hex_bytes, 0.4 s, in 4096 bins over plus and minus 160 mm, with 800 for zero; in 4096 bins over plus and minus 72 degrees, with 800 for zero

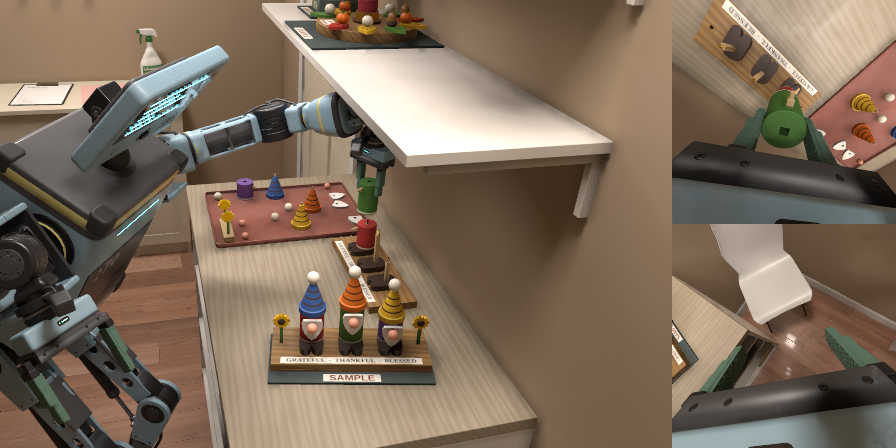R -312 652 689, 50 82 -28, -48 0 -88, 110. L 119 698 1497, -1 100 1, -71 -2 71, 51. Base. Camera 920, 2 48 88, 100 -5 0

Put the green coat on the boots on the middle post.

8008008008008008000008E85377D080A7FCAC79E6800800800
